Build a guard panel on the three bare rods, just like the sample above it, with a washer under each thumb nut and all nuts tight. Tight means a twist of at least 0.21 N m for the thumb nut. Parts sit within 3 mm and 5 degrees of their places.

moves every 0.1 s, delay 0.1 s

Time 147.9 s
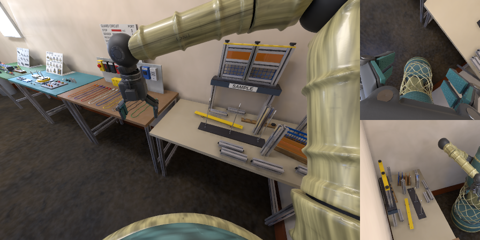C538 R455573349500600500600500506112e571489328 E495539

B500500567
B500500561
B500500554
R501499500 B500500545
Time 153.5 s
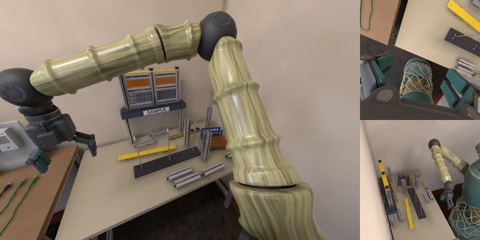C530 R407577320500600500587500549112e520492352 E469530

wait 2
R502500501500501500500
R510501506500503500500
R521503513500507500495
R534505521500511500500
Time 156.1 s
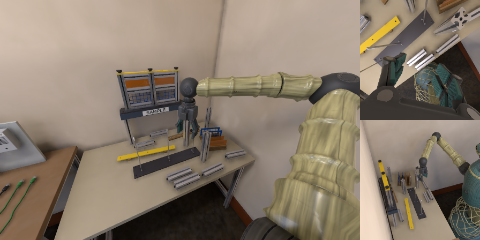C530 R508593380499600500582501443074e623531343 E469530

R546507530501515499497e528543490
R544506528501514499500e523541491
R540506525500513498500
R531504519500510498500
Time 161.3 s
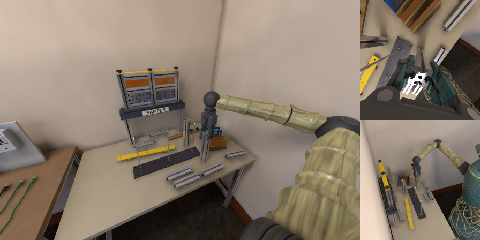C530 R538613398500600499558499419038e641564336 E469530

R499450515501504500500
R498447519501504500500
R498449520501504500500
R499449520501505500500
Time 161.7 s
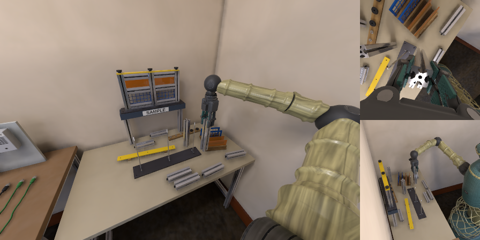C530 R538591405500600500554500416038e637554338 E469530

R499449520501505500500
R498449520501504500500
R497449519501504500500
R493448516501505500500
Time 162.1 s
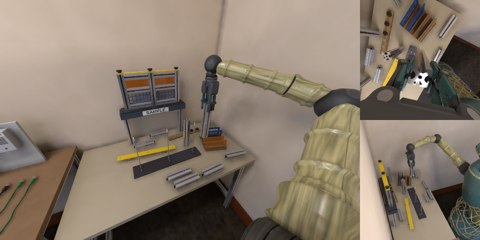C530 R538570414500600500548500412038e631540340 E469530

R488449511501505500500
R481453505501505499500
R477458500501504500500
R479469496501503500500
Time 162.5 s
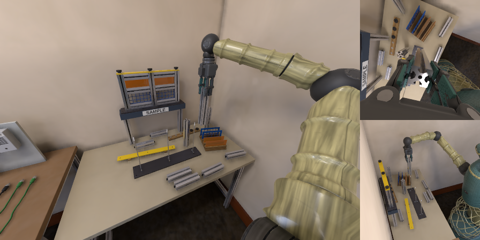C530 R533551419500600500542500409038e621525342 E469530

R485480495501502500500
R493490497
hold
R499498499
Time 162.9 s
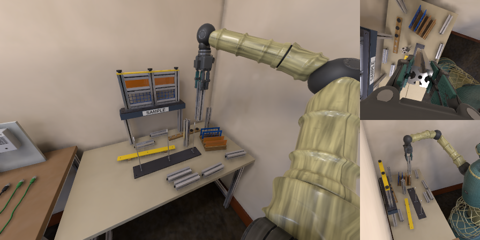C530 R527542418500600501539501408038e615518342 E469530

hold
R498498499
R500498499
R496498497
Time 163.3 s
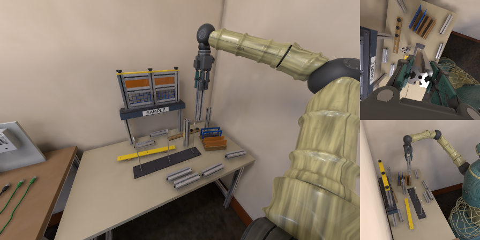C530 R527542418500600501539501408038e615518342 E469530

R487499493
R483502491
R488505494
R495504497
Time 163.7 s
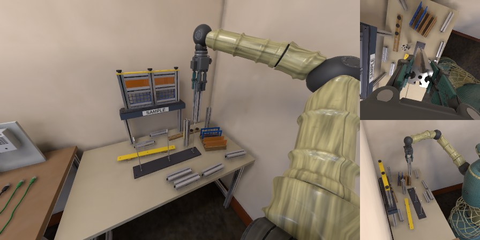C530 R523543416500600501539501408038e613517343 E469530

hold
hold
hold
hold
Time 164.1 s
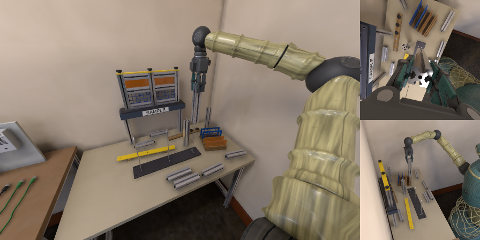C530 R522545416499600500539501408038e613518343 E469530

hold
R500502499
R499505499
R499506499
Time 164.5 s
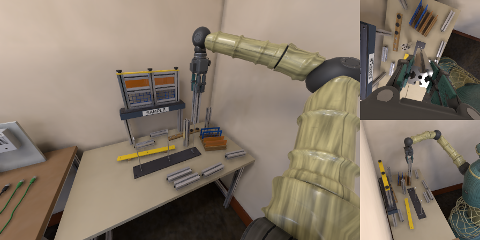C530 R522545415500600501539501408038e614518343 E469530

R499505499
R499503499
hold
hold
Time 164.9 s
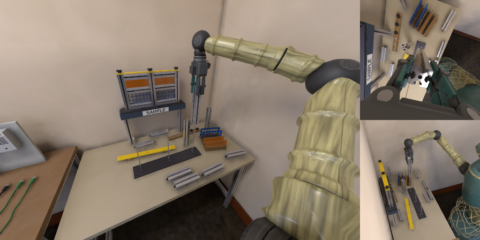C530 R522548416500600501539501408038e614519343 E469530

hold
hold
R499509500
R499522501499501499500
R499536501
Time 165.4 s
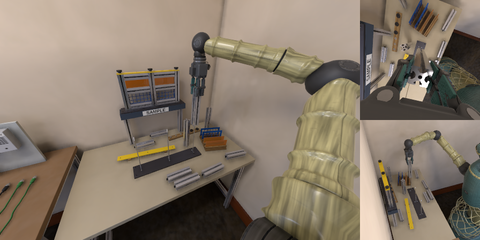C530 R521550416499600501539501408038e615520344 E469530

R499543500
R499546499
R500546499e508522506
R500546499
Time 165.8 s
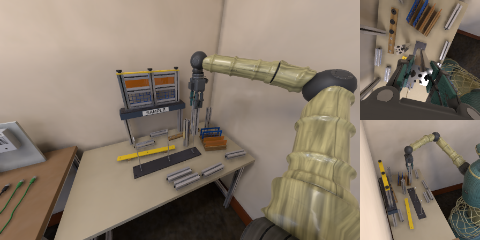C530 R521571416500600500538500408038e617527346 E469530

R499545499
R499545498
R499544499
R500543499
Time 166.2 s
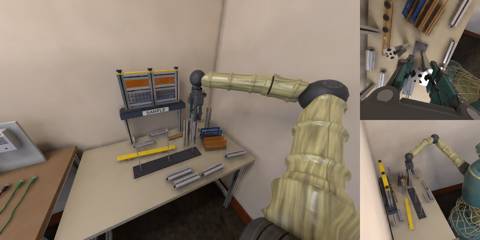C530 R521593416500600500538500408038e620535348 E469530

R500539499
R500530499
R499519499
R499511498
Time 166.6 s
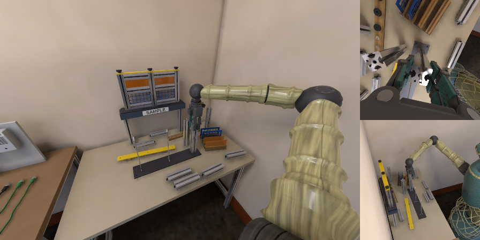C530 R521609416500600499538499408038e621540349 E469530

R499508499
R500505499
hold
R499505500
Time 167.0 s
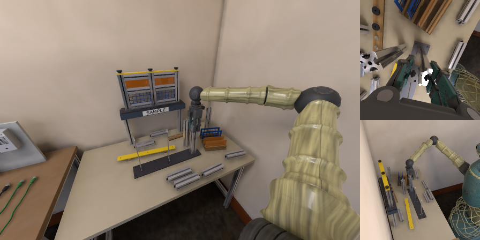C530 R521611416500600500538500408038e621541351 E469530

hold
R499506500500500500520
hold
hold
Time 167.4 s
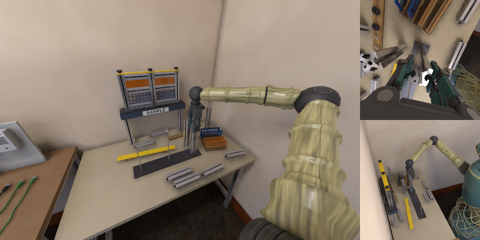C530 R521611416501600500538500408044e621541351 E469530

hold
R500497498
R500488498
R500477500
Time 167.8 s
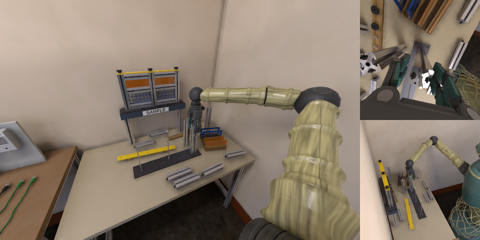C530 R521612416500600500538500408058e621542350 E469530

R500464500
R499456501500499500503
R494465509500493500500
R489481518500487499503
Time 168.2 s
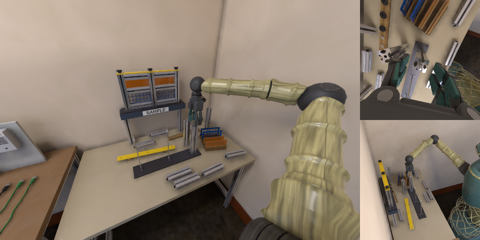C530 R521596417500600500540500408061e621538349 E469530

R486494524500484499500
R486500525500483500500
R487504523500482500500
R487506523500482500503
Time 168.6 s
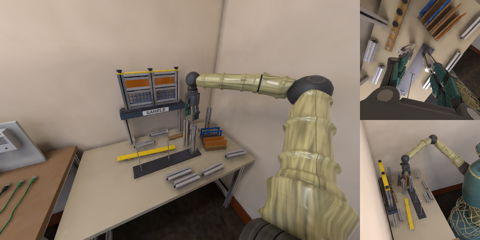C530 R516593426500600499558499419063e612532353 E469530

R487509522501483500500
R488511519501485500500
R492509513501489501500
R495506508501492501500
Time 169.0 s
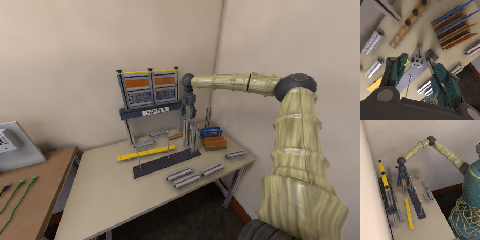C530 R511598436501600499578499438066e604532359 E469530

R498502503
hold
R499500499
hold
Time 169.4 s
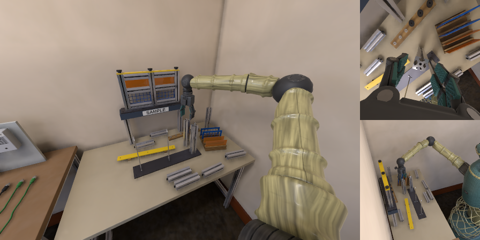C530 R510599438500600500581500442066e602532360 E469530

R501500500
hold
R500504499
R500514498500501500500
R500523498
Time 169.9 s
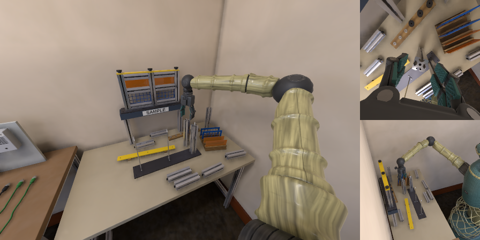C530 R510599438500600500581500442066e603533360 E469530

R500528499
R500526500
R500520500
R500512499
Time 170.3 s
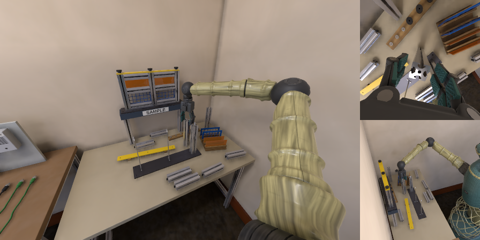C530 R510611438500600500581500441066e603536362 E469530

hold
hold
R499499499500500500461
hold
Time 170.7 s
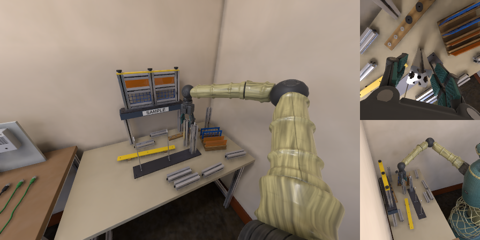C530 R511614438500600500581500441066e603537362 E469530

hold
R500500500
hold
hold
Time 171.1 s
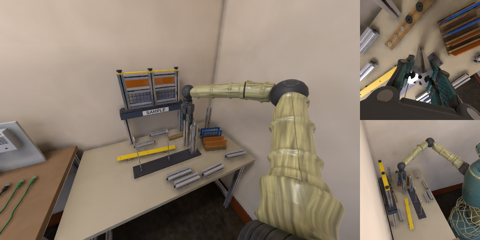C530 R511614438500600500581500441038e603537362 E469530

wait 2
R499489499500501499500
R498477497500502499500
R493461491500504500500
R489451484501507500500
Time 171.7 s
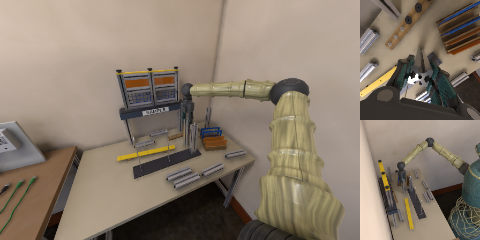C530 R510612437501600499580499440038e602536361 E469530

R487448481501509500500
R486449481500510500500
R486450482500510500500
R487450482500510500500
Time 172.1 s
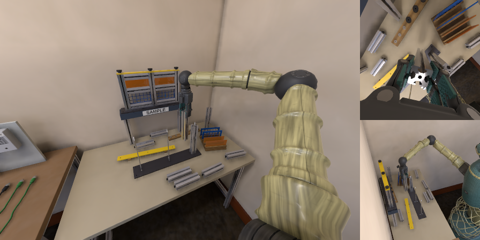C530 R506592431501600500573499432038e602527358 E469530

R486451480500509500500
R485451479501509500500
R484454477501510500500
R482455474500510501500
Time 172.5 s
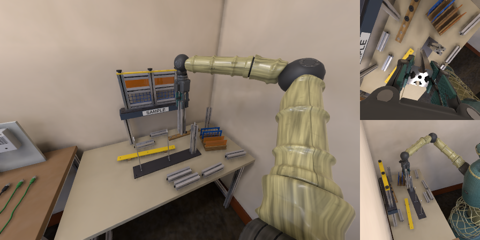C530 R500572423501600499562499422038e599518354 E469530

R480459472500510500500
R479461470500510500500
R478464469500510500500
R480470470501508500500
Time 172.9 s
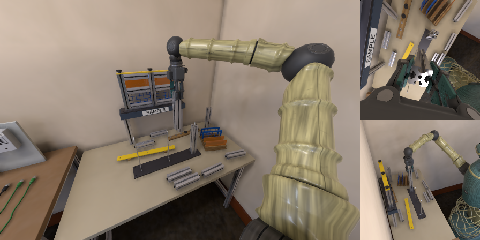C530 R491552411500600499548499412038e594508350 E469530

R485478477501506500500
R490485485500504500500
R494491492
R498496497500501500500
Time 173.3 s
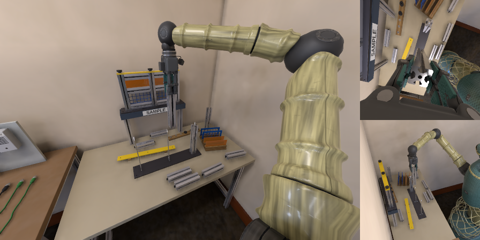C530 R484542401500600500539500408038e591501347 E469530

hold
R499499500
R498499499
R494499497
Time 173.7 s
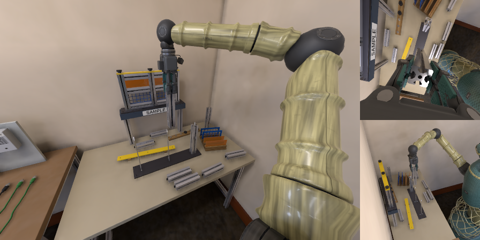C530 R484542400500600500538500408038e590501346 E469530

R489499495
R485500494
R485502494
R491503495
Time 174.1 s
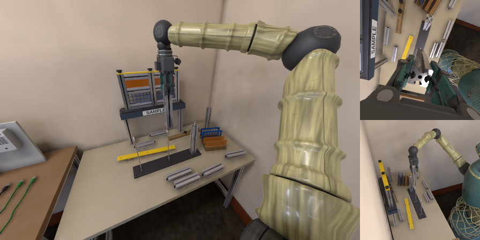C530 R480543399500600500538499408038e587499347 E469530

R497503498
R500501499
hold
hold
